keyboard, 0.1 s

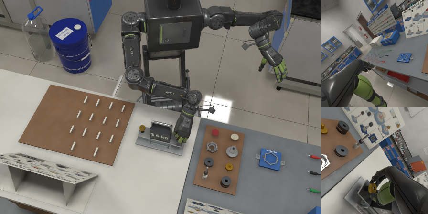R 119 1411 774, -27 96 4, -14 0 -99, 18, tips 8 28 124, 25 62 125, 5 61 124, -10 42 56, -22 42 51. L 550 1240 1029, 16 97 -20, -60 26 76, 96, tips 15 12 123, 21 -106 124, 4 -106 125, -13 -107 122, -28 -104 102. Base. Camera 1510, 1 83 56, 100 -2 0

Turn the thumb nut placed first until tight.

R> x14 thumb -10 -21 10 index 2 11 4 middle 0 8 4 ring 1 0 0
